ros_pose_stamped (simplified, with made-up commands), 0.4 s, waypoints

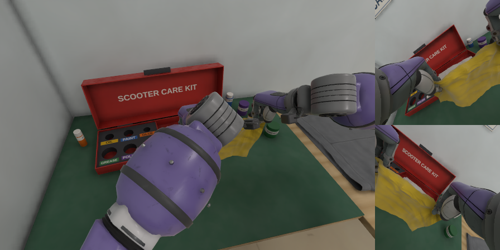R 536 -221 181, 17 -4 -98, 95 -25 17, 0, tips 11 51 118, 20 40 121, 2 59 125, -13 47 122. L 606 -47 179, 16 -7 -98, -91 37 -17, 0, tips 13 -39 124, 22 -49 125, 3 -48 126, -13 -47 122. Base. Camera 334 192 550, 58 -45 -68, -61 -79 0
right_pose: {position: {x: 0.5355, y: -0.2214, z: 0.1805}, orientation: {x: 0.790, y: 0.607, z: 0.053, w: 0.069}}
right_gripper: {position: 0.0000}
right_thumb: {thumb_x: 0.0115, thumb_y: 0.0515, thumb_z: 0.1179}
right_index: {index_x: 0.0202, index_y: 0.0396, index_z: 0.1212}
right_middle: {middle_x: 0.0020, middle_y: 0.0592, middle_z: 0.1252}
right_ring: {ring_x: -0.0126, ring_y: 0.0473, ring_z: 0.1216}
left_pose: {position: {x: 0.6061, y: -0.0470, z: 0.1787}, orientation: {x: -0.557, y: 0.826, z: -0.074, w: 0.047}}
left_gripper: {position: 0.0000}
left_thumb: {thumb_x: 0.0132, thumb_y: -0.0394, thumb_z: 0.1243}
left_index: {index_x: 0.0222, index_y: -0.0490, index_z: 0.1253}
left_middle: {middle_x: 0.0028, middle_y: -0.0484, middle_z: 0.1261}
left_ring: {ring_x: -0.0128, ring_y: -0.0468, ring_z: 0.1217}
base: {forward: 0.0000, left: 0.0000, turn_left: 0.000}

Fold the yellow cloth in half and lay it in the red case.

right_pose: {position: {x: 0.5181, y: -0.1856, z: 0.1778}, orientation: {x: 0.799, y: 0.598, z: 0.037, w: 0.051}}
right_thumb: {thumb_x: 0.0199, thumb_y: 0.0750, thumb_z: 0.1031}
right_index: {index_x: 0.0180, index_y: 0.0230, index_z: 0.1107}
right_middle: {middle_x: 0.0042, middle_y: 0.0457, middle_z: 0.1185}
right_ring: {ring_x: -0.0125, ring_y: 0.0478, ring_z: 0.1213}
left_pose: {position: {x: 0.5922, y: -0.0124, z: 0.1772}, orientation: {x: -0.551, y: 0.832, z: -0.053, w: 0.035}}
left_thumb: {thumb_x: 0.0215, thumb_y: -0.0817, thumb_z: 0.0984}
left_index: {index_x: 0.0170, index_y: -0.0223, index_z: 0.1100}
left_middle: {middle_x: 0.0059, middle_y: -0.0336, middle_z: 0.1175}
left_ring: {ring_x: -0.0128, ring_y: -0.0467, ring_z: 0.1217}
base: {forward: 0.0002, left: 0.0000, turn_left: 0.000}
